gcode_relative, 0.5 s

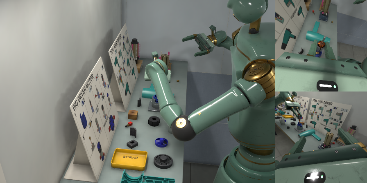R 345 -437 185, 78 62 -7, 59 -70 40, 110. L 481 -75 147, 0 -82 -57, -100 0 0, 26. Base. Camera 384 1412 851, 11 -88 -46, -99 -14 3

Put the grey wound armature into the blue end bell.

T2 G91 G1 X0.4 Y1.1 Z-10.0 A0.0 B0.0 C0.0 S0.5
